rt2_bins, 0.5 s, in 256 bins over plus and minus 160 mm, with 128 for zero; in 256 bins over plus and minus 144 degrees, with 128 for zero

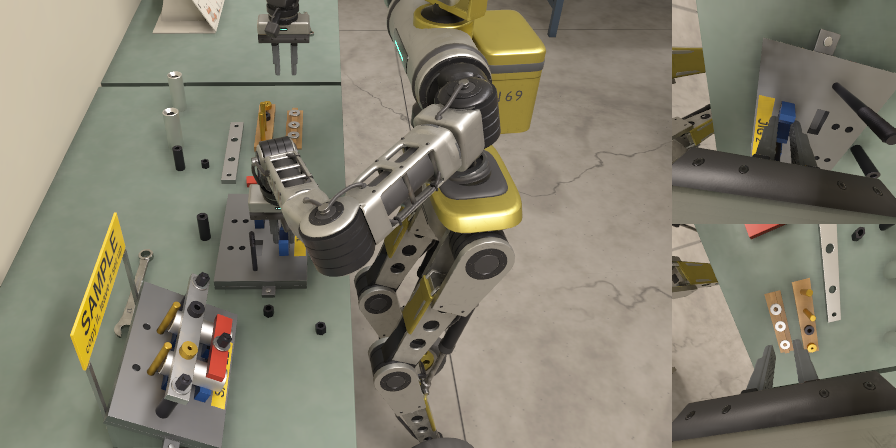R 300 -330 172, 0 -1 -100, 100 -10 0, 26. L 336 105 52, -2 -16 -99, 99 -10 0, 18. Base. Camera 355 1099 924, -9 -76 -65, -99 12 0

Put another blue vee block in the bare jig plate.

0 128 128 128 128 128 128 196 128 128 120 128 128 128 255 128 128 128
